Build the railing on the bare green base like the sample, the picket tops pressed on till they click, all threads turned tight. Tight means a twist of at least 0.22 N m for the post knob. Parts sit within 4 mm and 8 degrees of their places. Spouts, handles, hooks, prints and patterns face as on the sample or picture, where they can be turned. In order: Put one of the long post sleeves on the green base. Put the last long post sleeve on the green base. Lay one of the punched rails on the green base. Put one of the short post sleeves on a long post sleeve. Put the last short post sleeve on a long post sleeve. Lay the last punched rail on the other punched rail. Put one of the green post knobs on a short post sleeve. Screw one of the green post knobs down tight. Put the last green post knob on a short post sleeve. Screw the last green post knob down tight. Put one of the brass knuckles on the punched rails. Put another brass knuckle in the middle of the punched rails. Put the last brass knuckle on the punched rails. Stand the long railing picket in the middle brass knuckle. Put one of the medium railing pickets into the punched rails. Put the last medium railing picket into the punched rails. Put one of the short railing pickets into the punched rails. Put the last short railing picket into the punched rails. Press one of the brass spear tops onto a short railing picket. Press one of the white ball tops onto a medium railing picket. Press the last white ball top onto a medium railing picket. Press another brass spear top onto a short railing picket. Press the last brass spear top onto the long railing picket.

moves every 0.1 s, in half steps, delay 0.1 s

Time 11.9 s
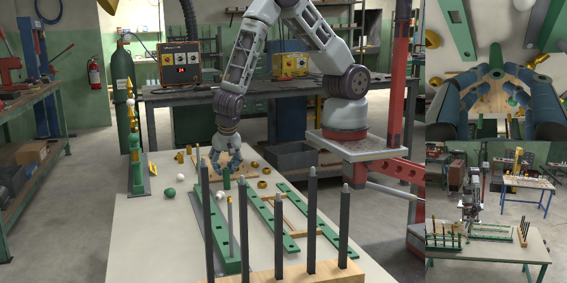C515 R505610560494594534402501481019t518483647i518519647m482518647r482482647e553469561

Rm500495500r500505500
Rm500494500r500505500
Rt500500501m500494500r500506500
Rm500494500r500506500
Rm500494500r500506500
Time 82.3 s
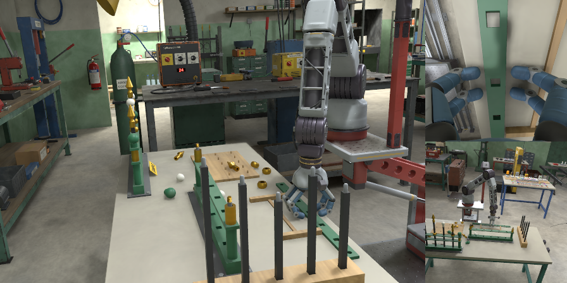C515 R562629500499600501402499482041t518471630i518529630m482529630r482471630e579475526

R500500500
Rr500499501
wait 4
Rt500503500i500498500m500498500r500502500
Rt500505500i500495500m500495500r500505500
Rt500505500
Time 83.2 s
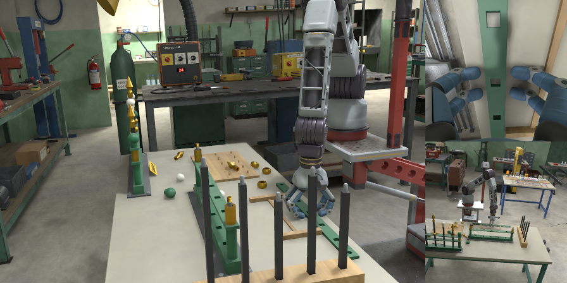C515 R562629501499600501402499482039t518472631i518528630m482528630r482472630e579475526

Ri500495500m500496500r500505500
Rt500502500i500495500m500496500r500505500
Rt500502500i500495500m500496500r500505500
Rt500502500i500496500m500496500r500505500
Rt500503500i500501500m500496500r500499500
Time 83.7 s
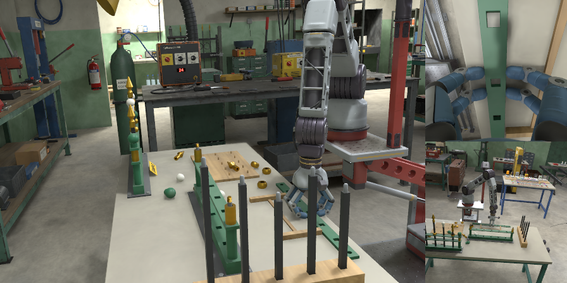C515 R562629501499600500402499482028t518477631i518521631m482522630r482478631e579475526

Rt500501499i500496499m500497499r500504499
Rt500510495i500482491m500483492r500518491
Rt500518489i500471481m500472482r500529481
Rt500521486i500468476m500468476r500533475
Rt500521487m500469477r500533476
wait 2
R500480500i500468477
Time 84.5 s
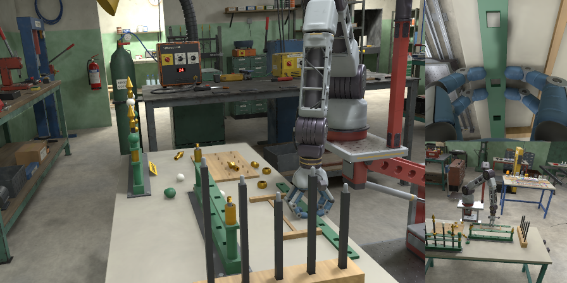C515 R562629501499600500402499482024t518479630i518520630m482520630r482480630e579475526

R496460500
R482438497
R464426494
R441426491
R423436488
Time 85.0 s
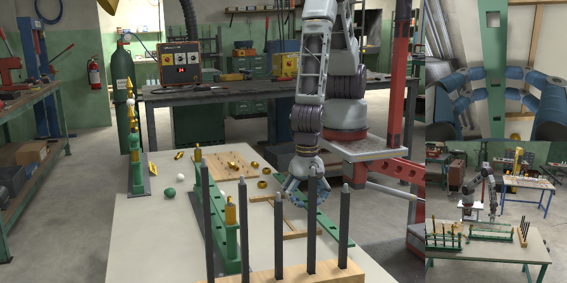C515 R558618500499600500402499482024t518479630i518519630m482520630r482479630e581468533

R415444487
R415444485
R415444487501500498500
R415444487
R416444488
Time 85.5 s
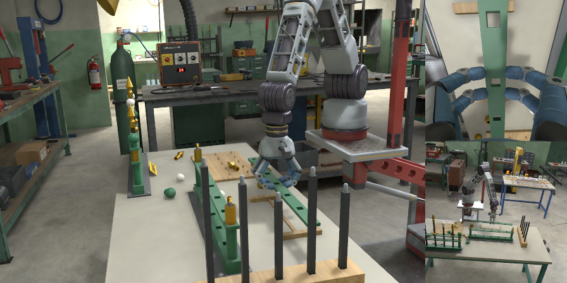C515 R536603497500600501402500482024t518479630i518519630m482520630r482479630e575465542

R417444486
R415444485
R415444487498500499500
R415442487
R416444488
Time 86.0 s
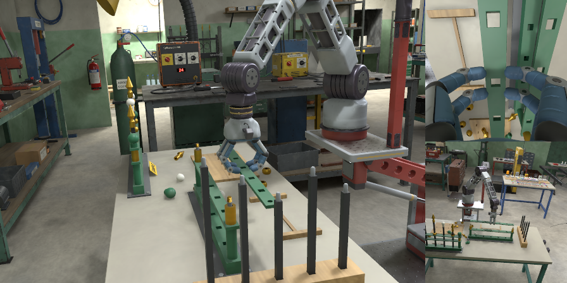C515 R513589494501600500402501482024t518479630i518519630m482520630r482479630e567467545

R421450488
R429458489
R455488493500498500500
R480514496
R496516499
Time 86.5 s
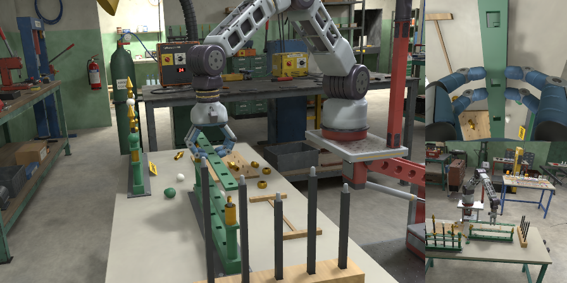C515 R494579491501600500402501481024t518479630i518519630m482520630r482479630e559473545

R500502500
hold
hold
R500496500
R500500500500500496500
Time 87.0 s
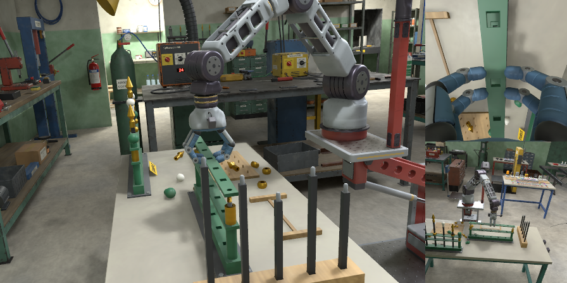C515 R493582491501600500402501481024t518479630i518519630m482520630r482479630e558474545

R500502500
R497504501499500497500
R500502500
R500504500
R503502499
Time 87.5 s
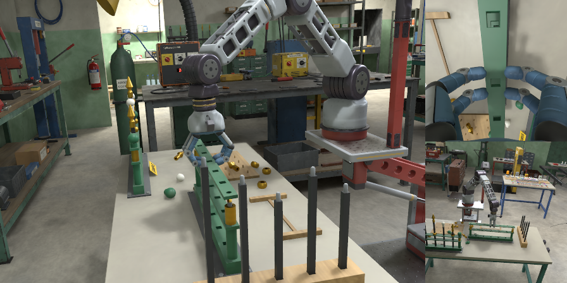C515 R493584491504600499402503481024t518479630i518519630m482520630r482479630e557475544

R500504500
R500502500
hold
hold
R502498501
R502502501
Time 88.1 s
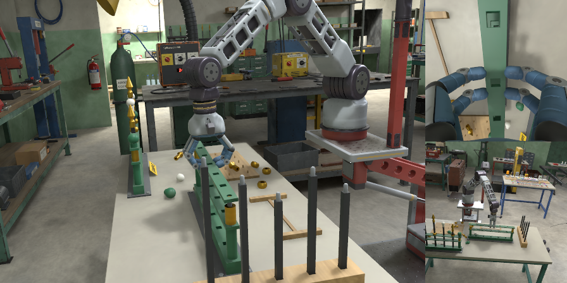C515 R493586491503600499402503481024t518479630i518519630m482520630r482479630e556476544

R502512501
R500518500
R500512500
R500506500500502500500
Rt500521486m500469479r500533475
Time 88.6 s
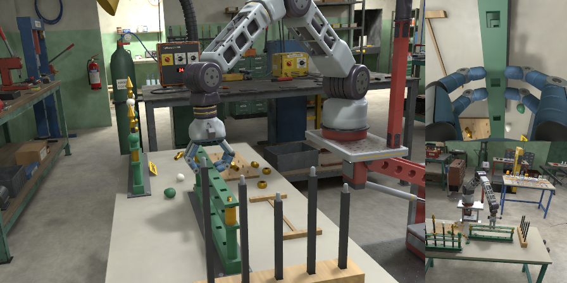C515 R493589491503600499402503481024t518479630i518519630m482520629r482479630e556477543

hold
R502502501500500500500t500520488i500470482m500471484
Rt500518493i500472486m500472487r500529486
Rt500500508i500492506m500493507r500509505
Rt500476518i500522519m500523520r500479519
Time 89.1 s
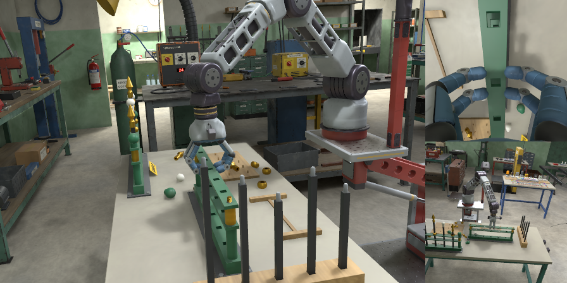C515 R493589491503600499402502481024t518480631i518520631m482520630r482480631e556477543

Rt500453515i500544517m500544517r500452515
Rt500455508i500549508m500549508r500453508
Rr500469499
Rt500487497i500519496m500518496r500485496
Ri500509498r500492498
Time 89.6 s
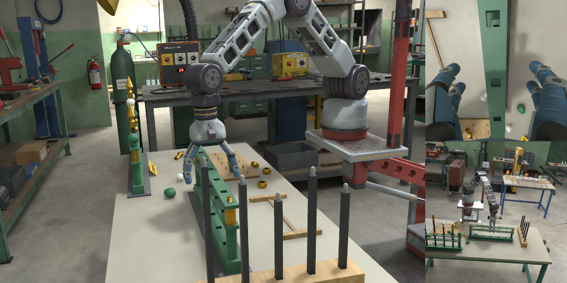C515 R493590491503600499402503482117t518432649i518565649m482566649r482434649e556477543

Rt500495499r500495499
R500496500t500504500i500499500m500499500r500501500
R500476500t500511500i500494500m500495500r500507500
R499458508t500512500i500491500m500491500r500510500
R496466548502502501500t500510499i500490499m500490499r500511499
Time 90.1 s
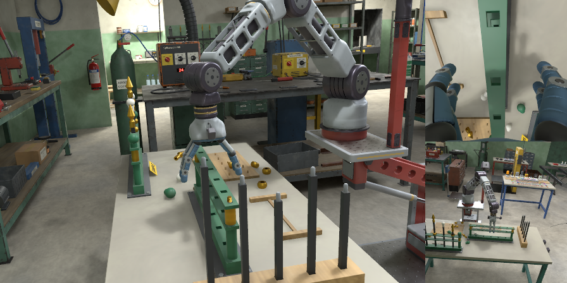C515 R493588491503600499402503482124t518431647i518571647m482571647r482429647e556476544

R491490591504506500500t500507499i500490499m500490499r500510499
R488508616505508498500t500505500i500490500m500490500r500511500
R488518620507510499500t500504500i500489500m500489500r500511500
R488522622509512499500t500505500i500489500m500489500r500511500
R488522620509514499500t500506500i500488500m500488500r500511500
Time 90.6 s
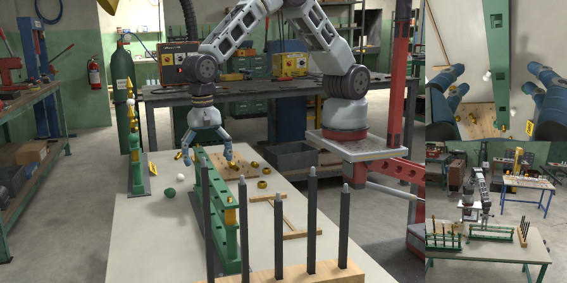C515 R491585514504600502401504487096t518443647i518556647m482555647r482446647e557469555

R488522622511516500500t500507500i500489500m500488500r500511500
R488522620513516501500t500508500i500488500m500488500r500512500
R488524620513516501500t500508500i500488500m500489500r500511500
R488522620513516501500t500508500i500495500m500500501r500505500
R488520622513516501500t500508500i500495500m500504500r500504500
